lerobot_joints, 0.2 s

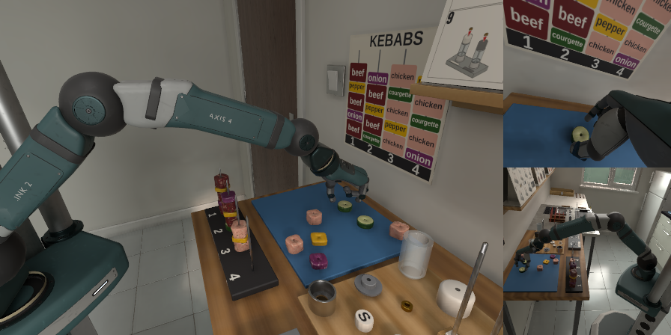R joints -41 42 73 25 31, 594 498 43, -10 32 -94, 96 29 -1, 28, tips 15 17 125, 15 77 126, 6 43 74. Torso joints 584. Base. Camera 654 -104 406, -42 81 -41, 90 43 -9
{"j1.pos": -40.6, "j2.pos": 41.6, "j3.pos": 72.5, "j4.pos": 25.0, "j5.pos": 30.6, "grip.pos": 30, "thumb_x.pos": 14.9, "thumb_y.pos": 16.9, "thumb_z.pos": 124.6, "index_x.pos": 14.7, "index_y.pos": 77.5, "index_z.pos": 125.7, "middle_x.pos": 6.1, "middle_y.pos": 43.4, "middle_z.pos": 74.1, "t1.pos": 584.2, "forward.pos": 0.0, "left.pos": 0.0, "turn_left.pos": 0.0}

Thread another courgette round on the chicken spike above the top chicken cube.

{"j1.pos": -40.6, "j2.pos": 41.4, "j3.pos": 73.1, "j4.pos": 24.4, "j5.pos": 30.6, "grip.pos": 30, "thumb_x.pos": 14.9, "thumb_y.pos": 17.0, "thumb_z.pos": 124.6, "index_x.pos": 14.7, "index_y.pos": 77.7, "index_z.pos": 125.7, "middle_x.pos": 6.1, "middle_y.pos": 43.5, "middle_z.pos": 74.3, "t1.pos": 584.2, "forward.pos": 0.0, "left.pos": 0.0, "turn_left.pos": 0.0}
